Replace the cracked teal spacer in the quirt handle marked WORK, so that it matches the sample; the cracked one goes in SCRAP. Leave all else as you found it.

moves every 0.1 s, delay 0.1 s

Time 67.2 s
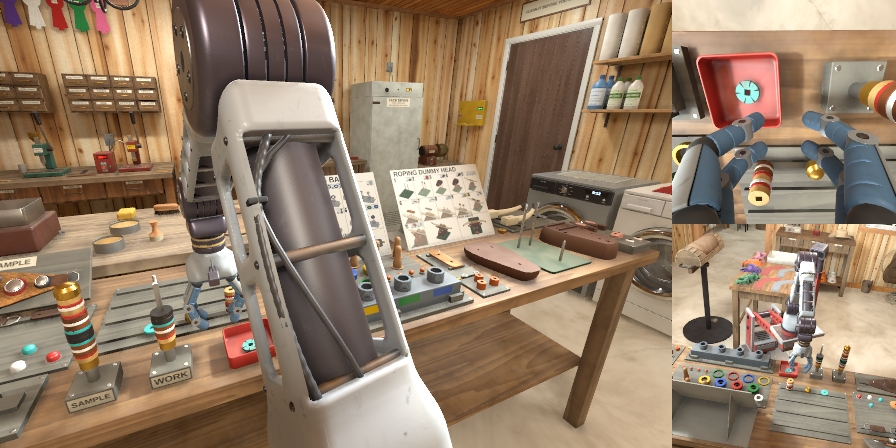C520 R439598392500600500409500458040t519472646i518528646m482527646r482472646e485490321

R446500511
R447500511
R449501510
R453503509500501501500
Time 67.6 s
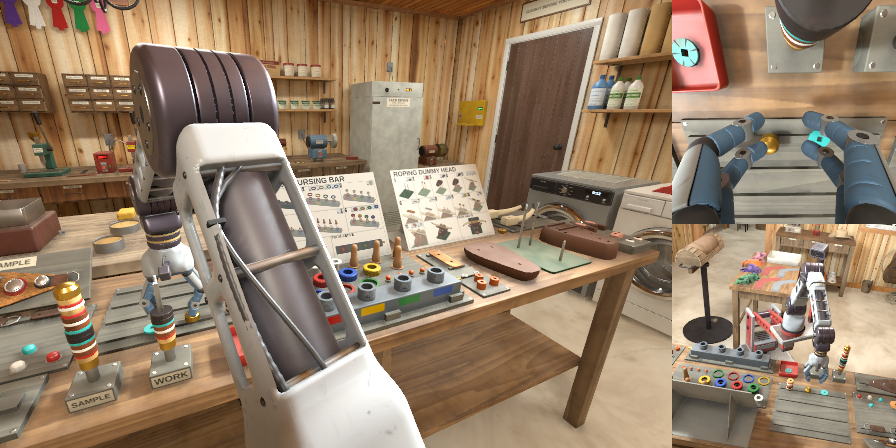C520 R416598397500600500409500459040t519472646i518528646m482528646r482472646e472499328

R461506508
R476512505
R489515502
R497510501
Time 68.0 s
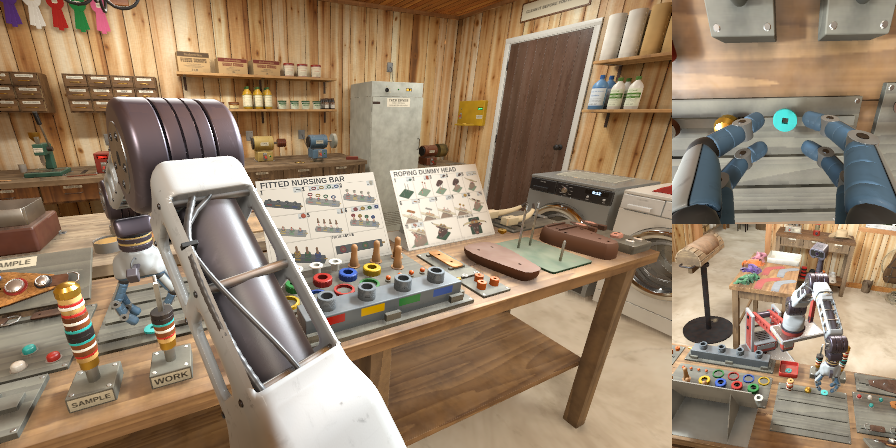C520 R402602400500600499409500459040t519472646i518528646m482528646r482472646e461509333

hold
hold
hold
R501508500t500502500i500499500m500499500r500501500
R501516500t500503499i500495499m500495499r500505499
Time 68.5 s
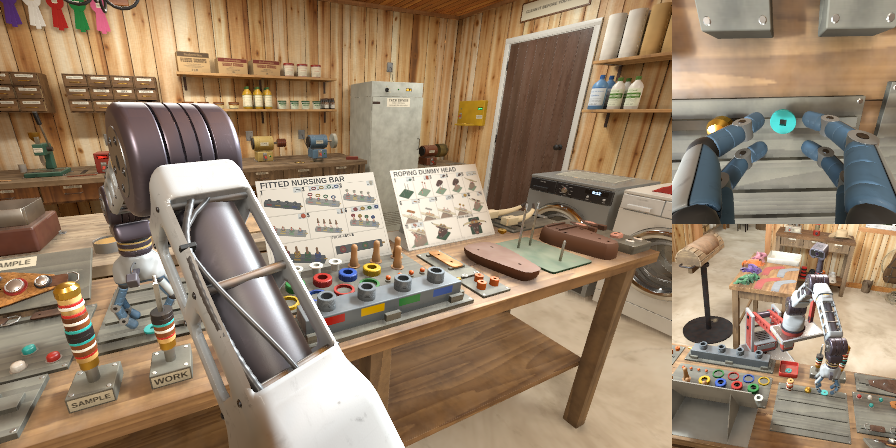C520 R401603400500600499409500459040t519472646i518528646m482528646r482472646e461510334

R501516500t500501500i500499500m500499500r500501500
R501511500t500502500i500497500m500497500r500503500
R500507500t500505499i500493498m500492498r500507498
R500504500t500502501i500498501m500498501r500502501
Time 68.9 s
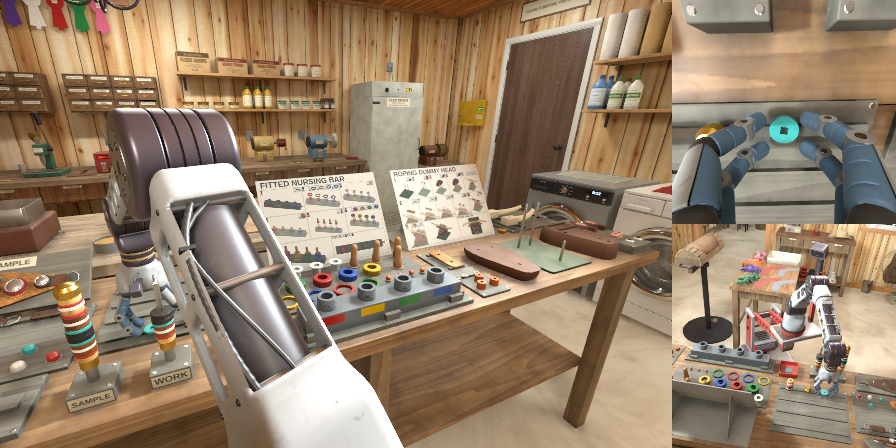C520 R402609400500600499409499459035t519474646i518525646m482525646r482475646e460511335

Rt500504501i500496501m500496501r500504501
Rt500505501i500495501m500495501r500505501
Rt500509500i500491500m500491500r500509500
Rt500506500i500495500m500495500r500505500
